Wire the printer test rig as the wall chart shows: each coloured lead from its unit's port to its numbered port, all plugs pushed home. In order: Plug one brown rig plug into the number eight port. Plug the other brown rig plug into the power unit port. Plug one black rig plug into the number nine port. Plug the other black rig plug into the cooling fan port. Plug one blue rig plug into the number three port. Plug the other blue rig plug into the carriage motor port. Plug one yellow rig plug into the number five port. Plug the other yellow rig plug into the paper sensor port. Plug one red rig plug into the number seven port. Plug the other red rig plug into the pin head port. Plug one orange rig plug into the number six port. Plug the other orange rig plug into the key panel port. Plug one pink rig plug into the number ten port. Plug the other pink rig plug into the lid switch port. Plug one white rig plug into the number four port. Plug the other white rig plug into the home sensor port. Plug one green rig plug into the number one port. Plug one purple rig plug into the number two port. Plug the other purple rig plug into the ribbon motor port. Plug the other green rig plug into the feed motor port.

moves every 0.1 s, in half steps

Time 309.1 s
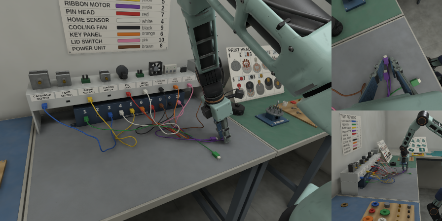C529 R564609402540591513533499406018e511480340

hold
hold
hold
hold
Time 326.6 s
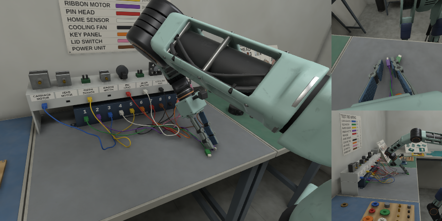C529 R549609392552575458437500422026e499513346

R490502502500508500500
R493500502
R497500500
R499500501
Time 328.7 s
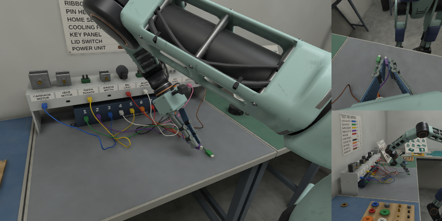C529 R529599379558575468452500412011e486501325

R433486466499440499500
R437488470499440499500e468472392
R439488474500438500500e478472393
R442486480500438500500
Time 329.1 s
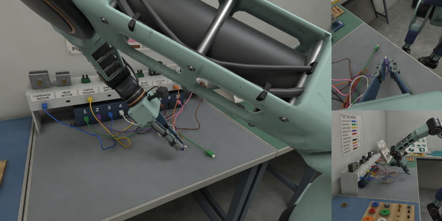C529 R515596372567574498497500400011e479494301

R445484486500438500500
R445484488499436501500
R447482491499436499500
R449482498500436500500
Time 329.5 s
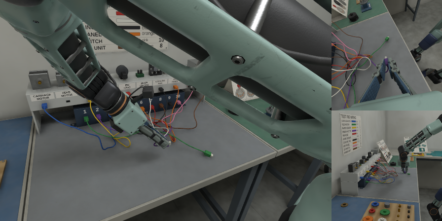C529 R503592370560575529544499410011e480486282

R451480502500436500500
R455480507500438500500
R456478511500436500500
R458476515500436500500
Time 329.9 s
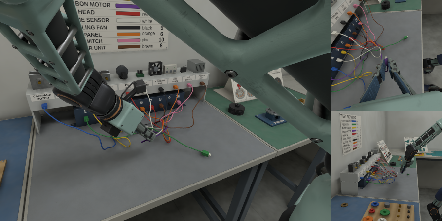C529 R492588371540575553581499442011e486478271

R457476522500436500500
R460476528500436500500
R461474535499436501500
R461474540500436503500
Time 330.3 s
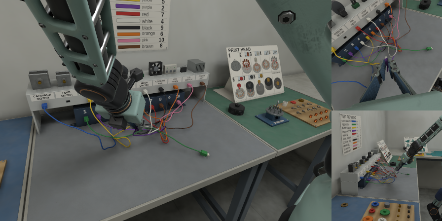C529 R483582377510575565599499487011e493469270

R463474547500438503500
R464476552500442500500
R469482556500448500500
R471486556499456501500e533478587
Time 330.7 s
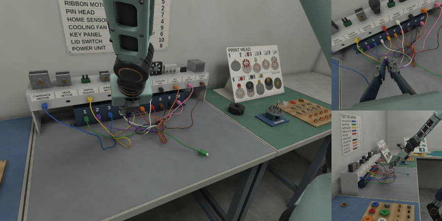C529 R476578388480576563595499531011e501460286

R477490547499470501500e526488572
R484496537501486501500e515496551
R491500524501496501500e503502528
R495500511e499504510
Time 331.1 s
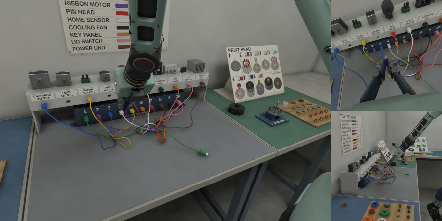C529 R472577397471575559590500544011e505459298

hold
hold
hold
R497502500498498487500
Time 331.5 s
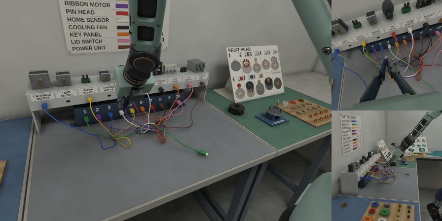C529 R472577397471575559590500544011e505459298

R493500502499496472500
R489496506502494460500
R487494507506492456500
R487494507508492455500
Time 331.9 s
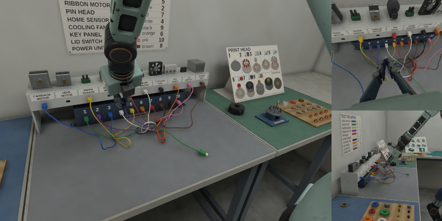C529 R469576398490580559584475548011e511457305

R486498503509492453500
R486500503512492453500
R486500503515490453500
R486500503517490456500
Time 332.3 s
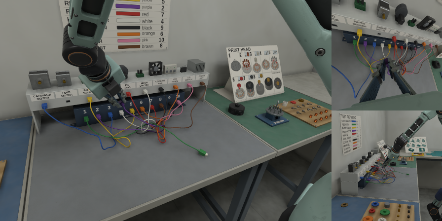C529 R466576399513575565566444550011e502464306

R486500503520490456500
R486502506523490456500
R487504505526492458500
R487504505529492461500
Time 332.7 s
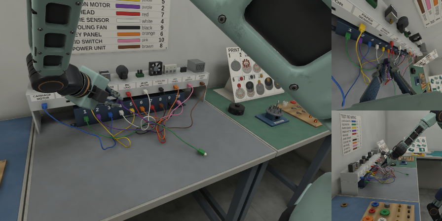C529 R464576400531555578539419543011e489477302

R487504505530490463500
R487504505535492464500
R487506505538494467500
R486506506542496471500
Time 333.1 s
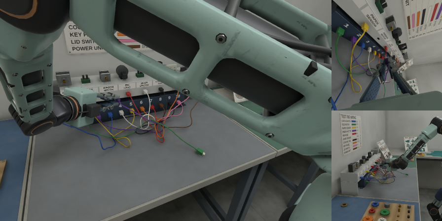C529 R461577401537525590512403522011e477496295

R486508512541496475500
R479520530528498485500
R473532549514500494500
R470532560
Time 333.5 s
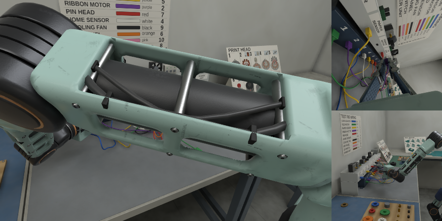C529 R456581408538500592500400500011e471519297

R471526556
R477516544
R485508530
R493502516
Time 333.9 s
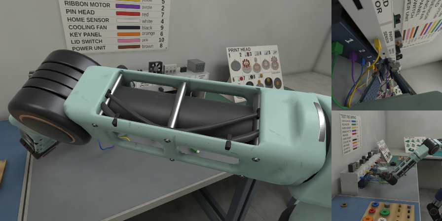C529 R451585418538500592500400500011e473528306

hold
hold
hold
hold
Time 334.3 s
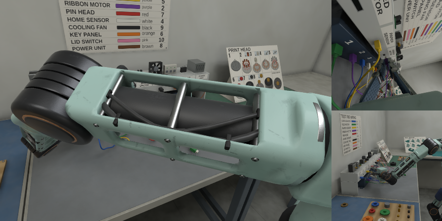C529 R451585418538500593500400500011e473528306

hold
R497506497
R494508497
R496506499
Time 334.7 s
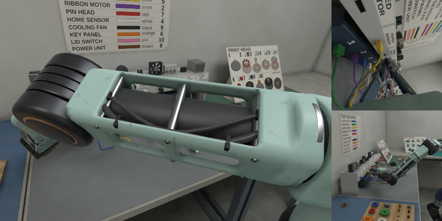C529 R451586418538500593500400500011e473530306

hold
hold
hold
hold
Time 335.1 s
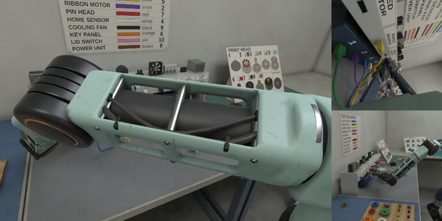C529 R450586418538500593500400500011e473530306

hold
hold
R499500504
R497498511500498497500
R497498514
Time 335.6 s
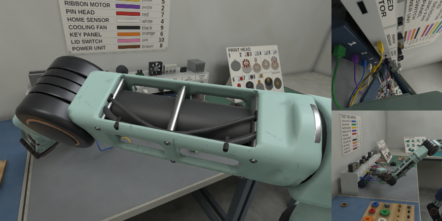C529 R450586419537500593499400500011e473530307

R497500511500500500500
R497500509
R497500509
R497500509
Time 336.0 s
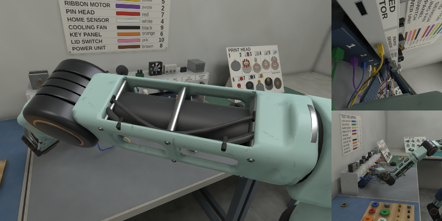C529 R450586421538500593499400501011e474532308

R497500509
hold
R497500509
hold
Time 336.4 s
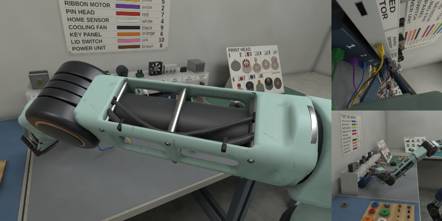C529 R450586421538500592499400500011e474532309

hold
hold
R496500513
R492500517
R491500521
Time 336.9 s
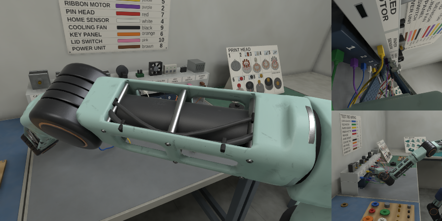C529 R449586422538500592499400500011e474533310

R491500521
R493500519
R492500520
hold
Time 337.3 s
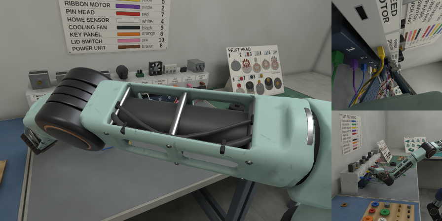C529 R449586422539500592499400500011e475535311

R493500519
R496500510
R500500503
R501500499
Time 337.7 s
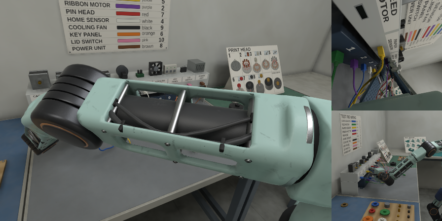C529 R449586422538500593499400500011e474534310

R501500496
R501500496
hold
hold
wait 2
